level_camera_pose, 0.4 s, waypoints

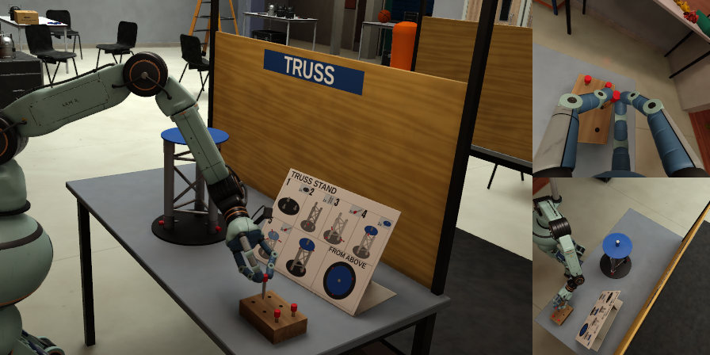R 23 635 1138, 38 50 -78, -91 2 -42, 6, tips 0 -22 146, 6 2 147, -5 2 147. Base. Camera 1484, 2 33 94, 100 -6 0
R506659535538550422409502458006t500500500i500500500m500500500 B500500500

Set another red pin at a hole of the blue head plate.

R481651558543548424410532469014t500515493i478488484m521489484
